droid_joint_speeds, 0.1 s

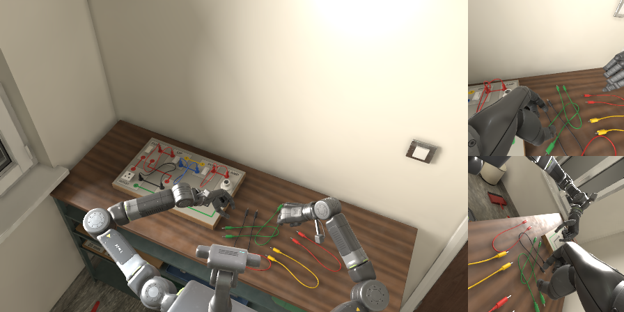R joints 105 32 -71 85 118 -74 -62, 530 -31 995, 26 19 -95, -38 92 8, 12, tips 15 28 124, 15 66 126, 7 43 74, -10 41 66, -21 39 60. L joints 123 74 -99 120 94 -46 64, 492 191 980, 1 -64 -77, -100 -1 0, 18, tips 15 -24 124, 15 -70 125, 6 -43 74, -10 -40 66, -21 -39 60. Torso joints 169. Base. Camera -387 -254 2364, 61 30 -74, 46 -89 2

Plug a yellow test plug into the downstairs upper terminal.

[-0.25, 0.07, 0.18, 0.15, 0.10, -0.04, -0.68, 0.88, 0.000, 0.000, 0.000, 0.000, 0.000, 0.000, 0.000, 0.000, 0.000, 0.000, 0.000, 0.000, 0.000, 0.000, 0.000, -0.03, 0.04, -0.01, 0.04, -0.04, 0.02, 0.01, 0.81, 0.000, 0.000, 0.000, 0.000, 0.000, 0.000, 0.000, 0.000, 0.000, 0.000, 0.000, 0.000, 0.000, 0.000, 0.000, 0.000, 0.000, 0.000, 0.00]
